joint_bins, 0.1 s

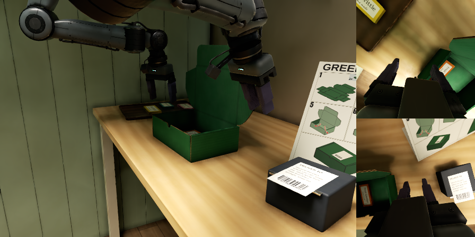R joints -13 31 -21 117 -28 -68 59, 379 -205 174, 41 2 -91, 6 -100 0, 34. L joints -23 9 -15 112 26 -79 20, 311 236 120, 15 8 -99, 47 -88 0, 85. Torso joints 631. Base. Camera -70 -688 322, 42 87 -28, 90 -43 0

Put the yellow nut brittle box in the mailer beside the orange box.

128 128 128 128 128 128 128 93 126 123 139 127 129 129 129 231 128 128 128 128
